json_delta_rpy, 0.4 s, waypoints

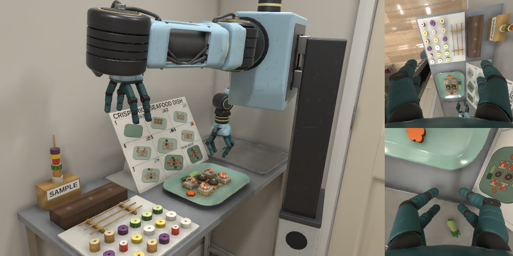R 265 -313 57, 0 1 -100, 100 1 0, 36, tips 19 -26 131, 19 26 131, -19 26 131, -19 -26 131. L 341 240 346, 0 0 -100, 93 -36 0, 112, tips 19 66 131, 19 -66 131, -19 -66 131, -19 66 131. Base. Camera -134 899 560, 38 -87 -30, -91 -41 4

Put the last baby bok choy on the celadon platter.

{"right": {"position": {"x": 12.1, "y": -117.7, "z": -4.6}, "rotation": {"roll": -0.3, "pitch": -0.1, "yaw": 11.7}, "thumb": {"thumb_x": 0.0, "thumb_y": 0.8, "thumb_z": -0.1}, "index": {"index_x": 0.0, "index_y": 0.2, "index_z": 0.6}, "middle": {"middle_x": 0.0, "middle_y": -0.4, "middle_z": 0.1}, "ring": {"ring_x": 0.0, "ring_y": 0.7, "ring_z": -0.1}}, "left": {"position": {"x": 0.1, "y": -0.2, "z": 0.0}, "rotation": {"roll": 0.1, "pitch": 0.0, "yaw": 0.0}}, "base": {"forward": -0.1, "left": 0.1, "turn_left": 0.0}}
